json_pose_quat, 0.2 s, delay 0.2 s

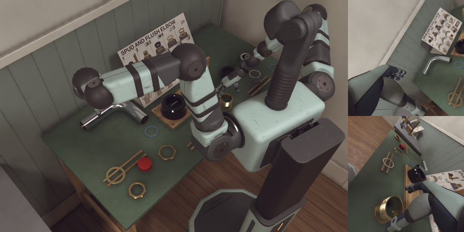R 414 -143 872, -1 1 -100, 25 97 0, 81, tips 13 -10 103, 20 87 105, 5 89 105, -9 34 60. L 327 481 1270, 0 0 -100, -100 0 0, 81, tips 13 10 103, 18 -89 104, 3 -89 105, -11 -90 102. Base. Camera -351 591 2013, 54 -31 -79, -50 -86 0
{"right": {"position": [0.414, -0.143, 0.872], "rotation": [0.007, -0.127, -0.992, -0.002], "gripper": 0.081, "thumb": [0.013, -0.010, 0.103], "index": [0.020, 0.087, 0.105], "middle": [0.005, 0.089, 0.105], "ring": [-0.009, 0.034, 0.060]}, "left": {"position": [0.327, 0.481, 1.270], "rotation": [0.001, 0.707, -0.707, 0.000], "gripper": 0.081, "thumb": [0.013, 0.010, 0.103], "index": [0.018, -0.089, 0.104], "middle": [0.003, -0.089, 0.105], "ring": [-0.011, -0.090, 0.102]}, "base": [0.000, 0.000, 0.000]}

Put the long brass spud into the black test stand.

{"right": {"position": [0.416, -0.144, 0.862], "rotation": [0.005, -0.127, -0.992, -0.001], "gripper": 0.076, "thumb": [0.013, -0.006, 0.104], "index": [0.020, 0.083, 0.105], "middle": [0.005, 0.084, 0.105], "ring": [-0.009, 0.033, 0.056]}, "left": {"rotation": [0.002, 0.707, -0.707, 0.001]}}
